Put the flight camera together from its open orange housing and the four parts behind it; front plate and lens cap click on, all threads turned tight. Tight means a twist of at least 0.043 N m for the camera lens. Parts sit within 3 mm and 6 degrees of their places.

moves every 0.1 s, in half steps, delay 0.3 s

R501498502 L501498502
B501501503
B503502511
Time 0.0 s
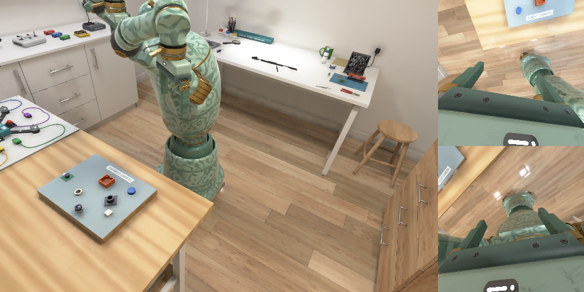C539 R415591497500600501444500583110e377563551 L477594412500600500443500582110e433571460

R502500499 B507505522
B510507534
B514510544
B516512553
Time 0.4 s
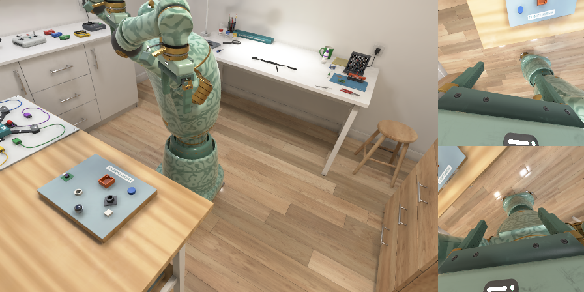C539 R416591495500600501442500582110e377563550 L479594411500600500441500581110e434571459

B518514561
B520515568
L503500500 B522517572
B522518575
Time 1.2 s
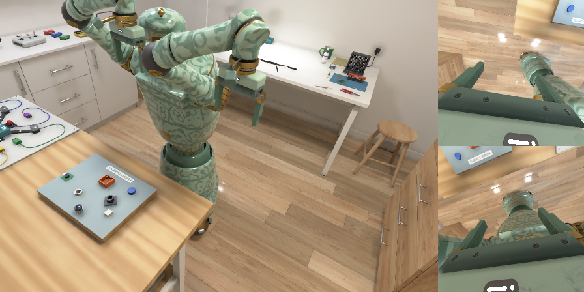C539 R436591458500600501418500557110e381563499 L524595400500600500417500556110e463571432

B519515562
B516513554
B514510546
B510507535
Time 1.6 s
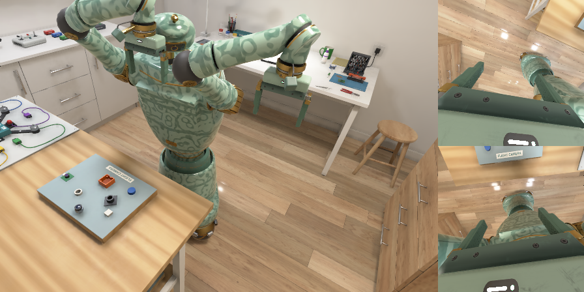C539 R454591440500600501408500539110e391563469 L552595402500600500408499538110e487571420

B507505524
B504503513
hold
hold
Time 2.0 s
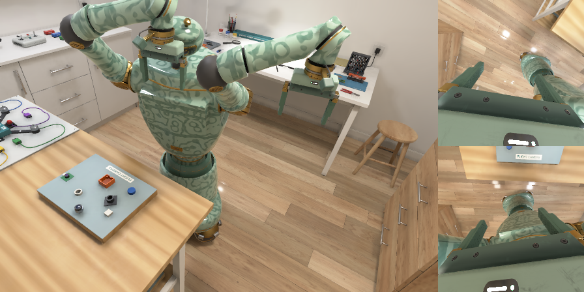C539 R467591431500600501404499528110e402563450 L568595405499600500404499527110e503571415

hold
hold
hold
R479514494500514500460
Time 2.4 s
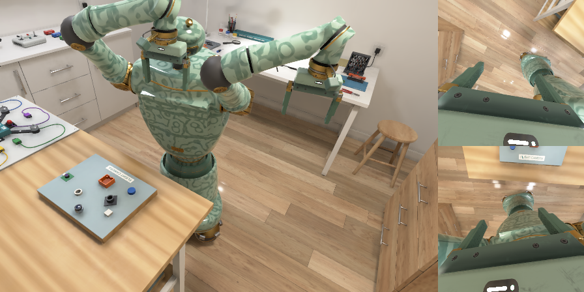C539 R468591430500600501404500526110e404563447 L570594406500600500403500525110e506571414

R457528486497528500460
R435544476499542498460
R423552471500552500460
R417558470500556500477
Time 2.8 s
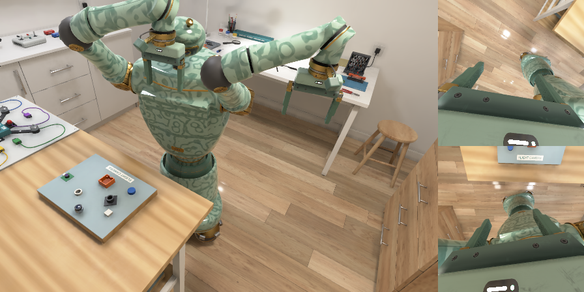C539 R465593429500600500405500533074e402564447 L570594406499600500403499525110e505571414

R417558470500556500500
R417558470500556500500
R417556470500556500500
R417556470500556500500e434550511
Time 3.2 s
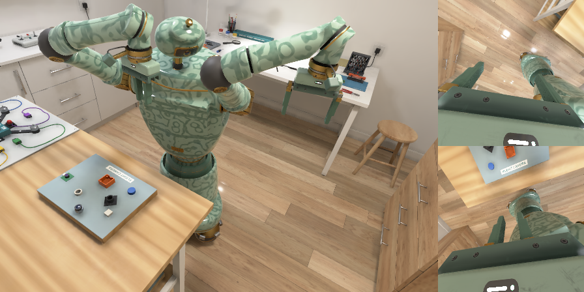C539 R450605424500600500423500564026e387572444 L570594406499600500403499525110e505571414

R417556470500556500500e436552515
R417558470501556502500e440550519
R417558470501554502500e444548521
R417558470498554501500
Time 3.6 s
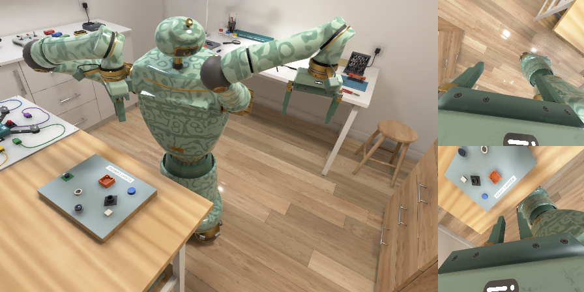C539 R432617417501600500455500589026e372583446 L570594406499600500403499525110e505571414

R416558469498556501500
R417556470500556500500
R417558470500556500500
R417558470498556501500
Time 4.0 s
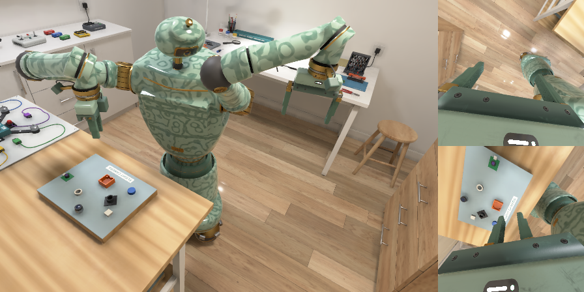C539 R415630411500600500494500600026e360594450 L570594406499600500403499525110e505571414

R420560471498554501500
R431566474500546500500
R444574480500536500500
R467566489498522501500
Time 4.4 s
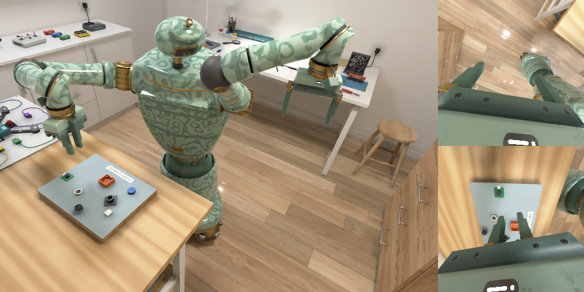C539 R398642405500600500534500594026e352603456 L570594406500600500403499525110e505571414

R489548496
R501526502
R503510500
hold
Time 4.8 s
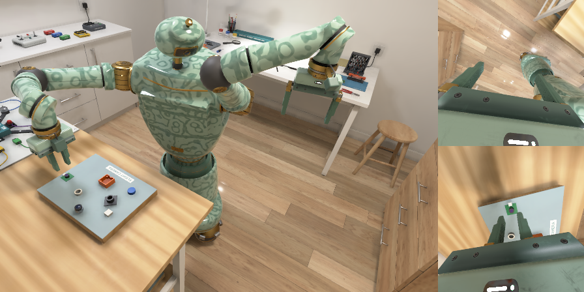C539 R388655401500600501554499584026e348611460 L570594406500600500403500525110e505571414

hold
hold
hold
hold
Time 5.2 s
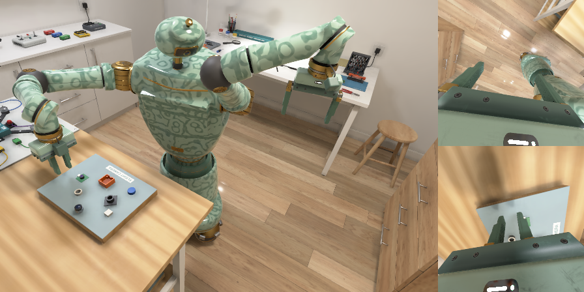C539 R388659401500600500554500584026e347614460 L570594406500600500403500525110e505571414

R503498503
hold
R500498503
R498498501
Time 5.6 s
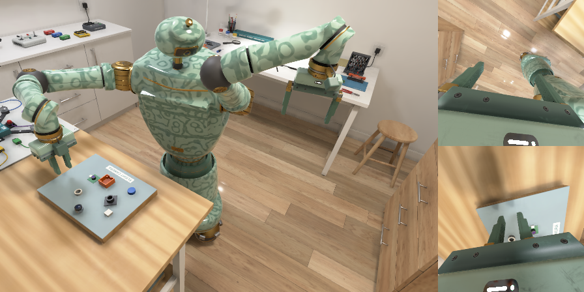C539 R388659401500600500554500584026e347613460 L570594406500600500403500525110e505571414

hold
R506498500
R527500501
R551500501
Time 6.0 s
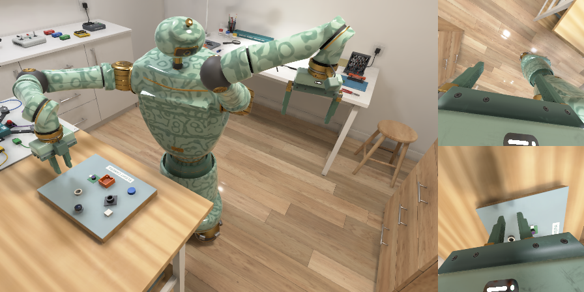C539 R388658401500600500554500584026e347613460 L570594406500600500403500525110e505571414

R577500501500498500500
R589500500
R577500501
R554500502
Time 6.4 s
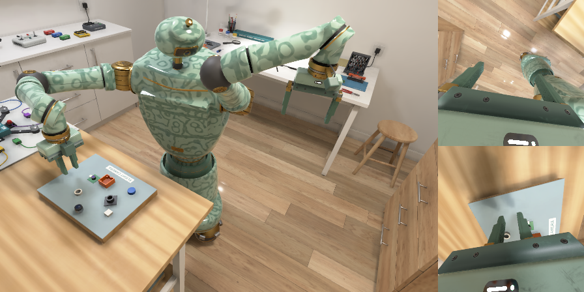C539 R395659401500600500554500584026e349614457 L570594406500600500403500525110e505571414

R530500501e514510483
hold
R503500500
hold
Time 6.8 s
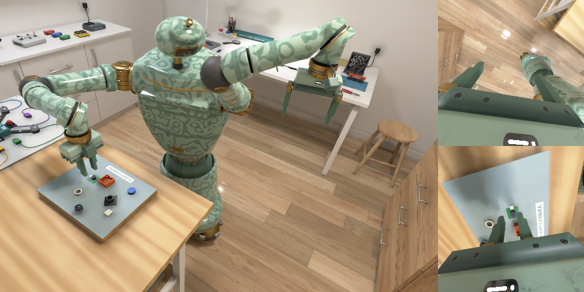C539 R408659401499600500553501585026e356614449 L570594406500600500403500525110e505571414

hold
R501510502
R501524502
R500530503
R500526503
R500518500
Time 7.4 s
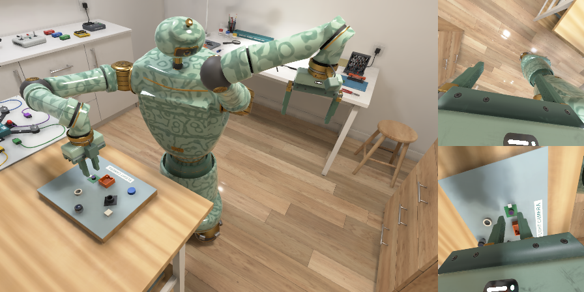C539 R410660401500600500553500585026e356616448 L570594406500600500403500525110e505571414

R500512500
hold
hold
R501498502500500500483
